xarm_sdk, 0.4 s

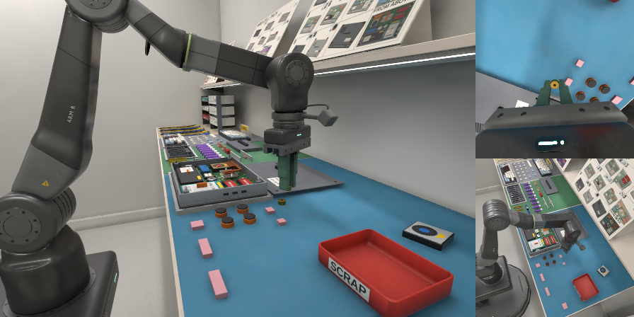R 572 -98 63, 0 0 -100, -86 -51 0, 16. Base. Camera 321 -582 256, 27 93 -24, 96 -29 -3
arm.set_servo_cartesian([572.2, -97.9, 63.2, -179.9, 0.0, -59.0])
arm.set_gripper_position(127)
base.move(0.0, 0.0, 0.0)

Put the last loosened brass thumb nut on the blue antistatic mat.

arm.set_servo_cartesian([575.9, -106.3, 21.8, -180.1, 0.1, -80.8])
arm.set_gripper_position(90)
base.move(-0.1, 0.0, 0.0)
